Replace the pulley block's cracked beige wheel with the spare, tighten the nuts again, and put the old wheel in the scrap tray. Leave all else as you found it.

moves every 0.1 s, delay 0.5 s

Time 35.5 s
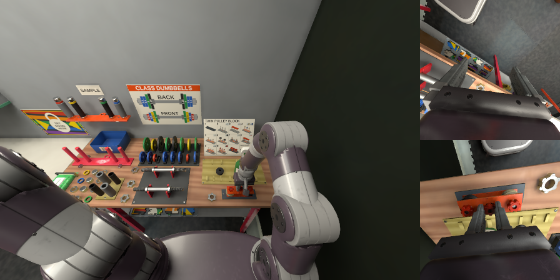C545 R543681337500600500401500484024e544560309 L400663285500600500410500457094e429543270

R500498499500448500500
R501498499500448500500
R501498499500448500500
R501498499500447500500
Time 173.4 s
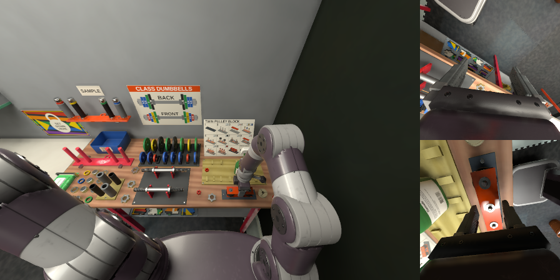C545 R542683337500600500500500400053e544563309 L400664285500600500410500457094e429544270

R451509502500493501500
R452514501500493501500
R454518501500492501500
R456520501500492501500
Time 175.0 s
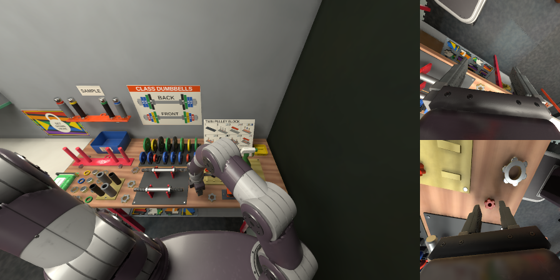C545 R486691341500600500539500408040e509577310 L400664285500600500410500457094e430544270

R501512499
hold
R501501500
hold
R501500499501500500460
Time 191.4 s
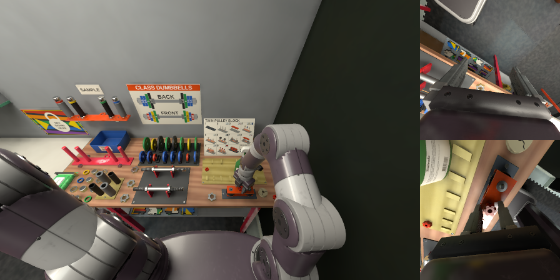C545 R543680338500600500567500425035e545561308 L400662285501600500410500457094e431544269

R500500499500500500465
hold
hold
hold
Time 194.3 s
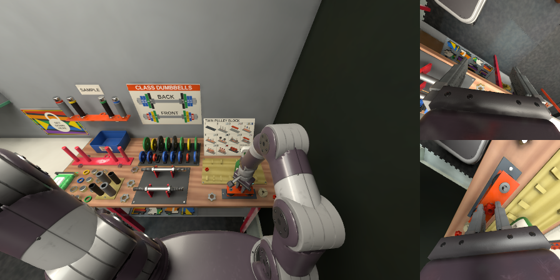C545 R543681338501600500438501578024e544561308 L400662285500600500410500457094e431544269

R500500500501550500500
R500500500500551500500
R500500500500551500500
R501500500501547500500
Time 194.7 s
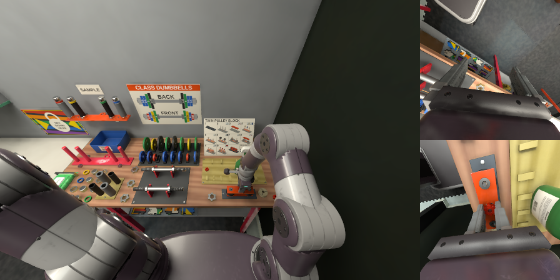C545 R543681338500600499510501599024e545561308 L400662285501600500410500457094e431544269

R501500500501529500500
hold
hold
hold
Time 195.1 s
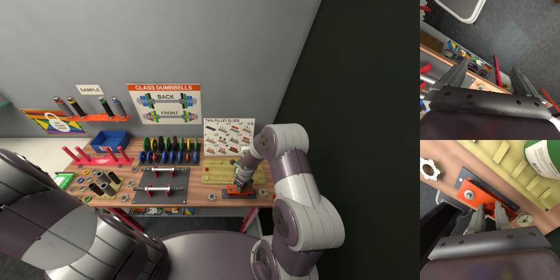C545 R543681338500600499577500564024e544561308 L400662285500600500410500457094e431544269

R500499500501489500511
R500499500501476500500
R501500499500462500500
R501500499500452500500
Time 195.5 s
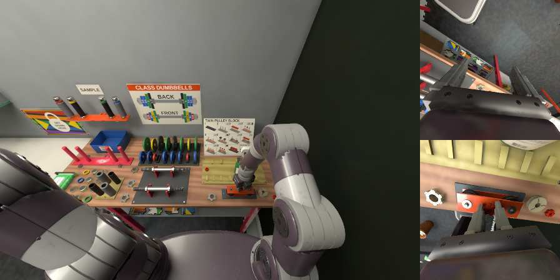C545 R543681338500600500594500533024e545561308 L400662285501600500410500457094e431544269

R501500499500447500500
R500499499500446500500
R500499499500446500500
R501499500500446500500
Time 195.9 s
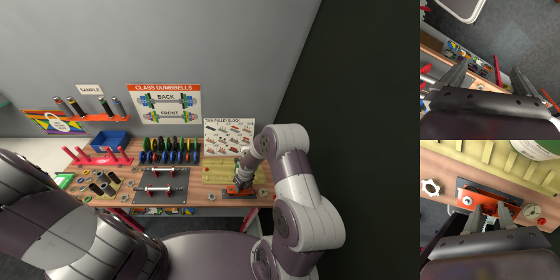C545 R543681338500600500583500556035e544561308 L400662285500600500410500457094e431544269

R501500500500446500500
R500500499501446500500
R500499499501446500500
R501499499500446499500
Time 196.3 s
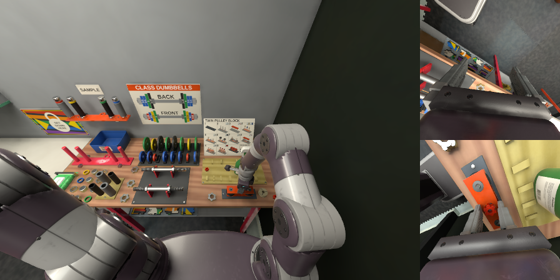C545 R543681338500600500517500599035e545561308 L400662285500600500410500457094e431544269

R501500499500446499500
R500500500500447500500
R500499500500447500500
R501499499500446500500
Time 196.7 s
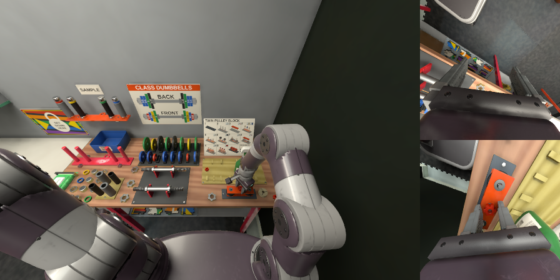C545 R543681337500600500438499579035e545561308 L400662285500600500410500457094e431544269

R501499499500446500500
R501500500500447499500
R500500500500446499500
R500499499500445500500
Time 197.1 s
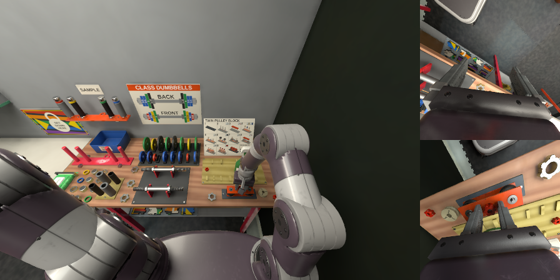C545 R543681338500600500400500508035e545561308 L400662285501600500410500457094e431544269

R501499499501446500500
R501499499501447500500
R500500499500446500500
R500500500500446499500
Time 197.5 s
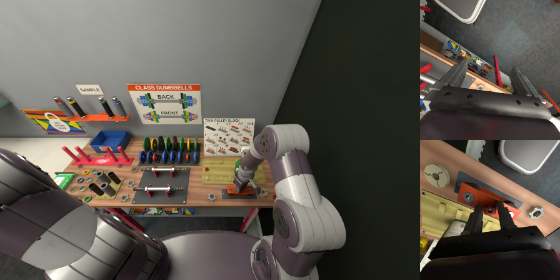C545 R543681338500600500427500432035e545561308 L400662285500600500410500457094e431544269

R501499500500446499500
R501499499500449500500
R501499499500465500500
R500500500500483500500
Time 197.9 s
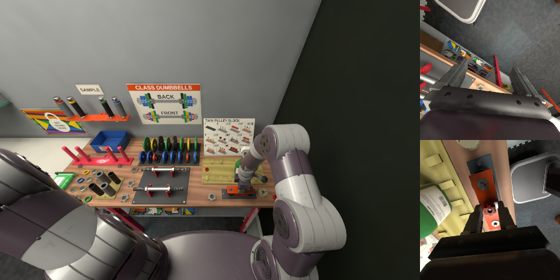C545 R543681338500600500501500400035e545561307 L400662285500600500410500457094e431544269

R500500500
R501499499500499500500
R501499499
hold
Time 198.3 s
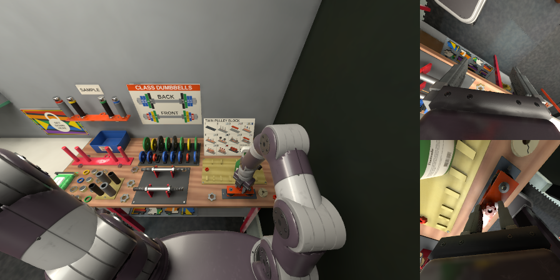C545 R543681337500600500571500429035e545561308 L400662285501600500410500457094e431544269

R500500500501500500465
hold
hold
hold
R500499499500502501500
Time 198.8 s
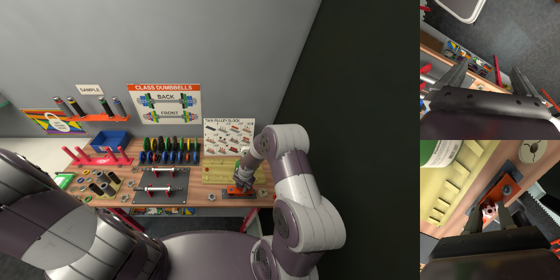C545 R543681338500600500577500436035e545561308 L400662285501600500410500457094e431544269

R500499499500512501500
R500499499500524500500
R500499499500536500500
R500499500500546501500
R500499500500550501500
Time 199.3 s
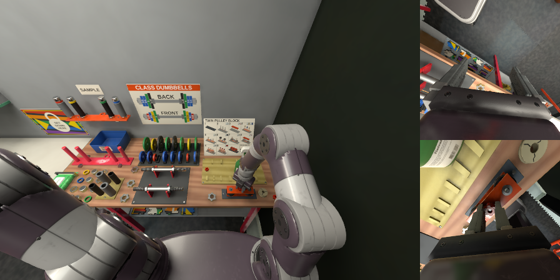C545 R543681338500600500577500436024e544561308 L400662285500600500410500457094e431544269

R500499500500550501500
R500499500500550501500
R500499500500551501500
R500499500500551500500
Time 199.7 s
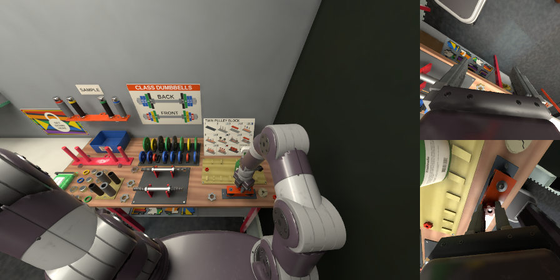C545 R543681337500600500551500414024e544561307 L400662285500600500410500457094e431544269

R500499500500550500500
R500499500501551501500
R500499500501550501500
R500499500501551501500
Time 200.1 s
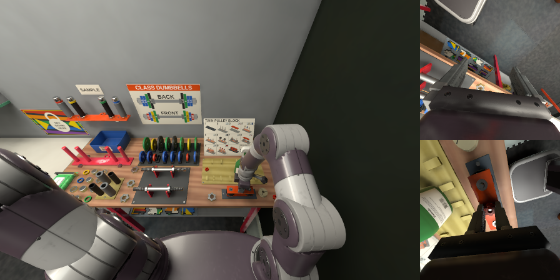C545 R543681338500600500477500403024e544561308 L400662285500600500410500457094e431544269

R500499500501550501500
R500499500500551501500
R500499500500550501500
R500499500501551500500
